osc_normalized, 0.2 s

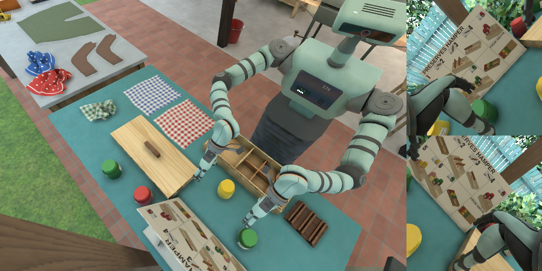R 677 -119 947, -1 0 -100, 100 0 -1, 77, tips 13 -5 104, 18 84 105, 3 85 105. L 676 107 947, -1 0 -100, -100 4 1, 77, tips 12 5 104, 18 -84 105, 3 -84 105. Base. Camera 934 40 1646, -44 -33 -83, -68 73 7

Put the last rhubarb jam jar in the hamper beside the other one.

[0.021, -0.003, 0.000, 0.000, 0.000, 0.000, -0.91, 0.000, 0.000, 0.000, 0.000, 0.000, 0.000, 0.000, 0.000, 0.000, 0.027, -0.005, -0.002, 0.003, 0.002, 0.044, -0.90, 0.000, 0.000, 0.000, 0.000, 0.000, 0.000, 0.000, 0.000, 0.000, 0.000, 0.000, 0.000]
